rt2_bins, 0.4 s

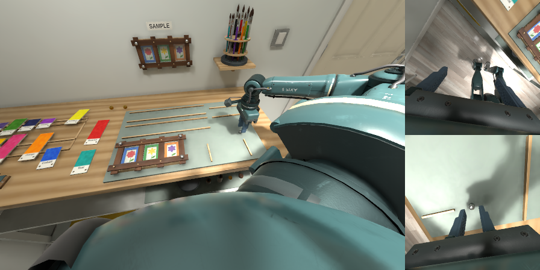R 315 -481 905, 0 0 -100, 86 -51 0, 30. L 331 251 1129, 0 0 -100, 0 -100 0, 110. Base. Head -40 48. Camera 90 -51 1349, 51 -43 -74, -64 -77 0

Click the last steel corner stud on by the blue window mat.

0 129 131 120 128 128 128 186 128 128 128 128 128 128 0 128 128 128 128 128
